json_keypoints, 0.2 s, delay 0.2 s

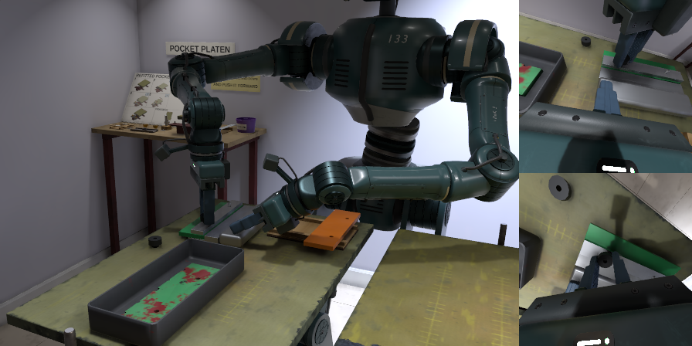R 507 -179 919, 0 0 -100, -64 -77 0, 25. L 522 -92 919, 18 -84 -52, -98 -20 -2, 0. Base. Camera 1254 423 1271, -81 -52 -26, -54 84 1
{"right": {"points": [506.4, -179.0, 1039.0, 520.9, -161.9, 919.0, 492.5, -196.3, 919.0]}, "left": {"points": [499.9, 7.9, 980.8, 512.0, -94.3, 918.3, 531.6, -90.3, 918.8]}, "base": [0.0, 0.0, 0.000]}

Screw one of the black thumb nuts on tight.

{"right": {"points": [509.6, -181.0, 1037.9, 519.8, -181.4, 918.0, 499.7, -181.1, 917.9]}, "left": {"points": [499.9, 7.9, 961.2, 509.8, -90.9, 893.1, 529.4, -86.9, 893.2]}, "base": [0.2, -0.1, 0.000]}
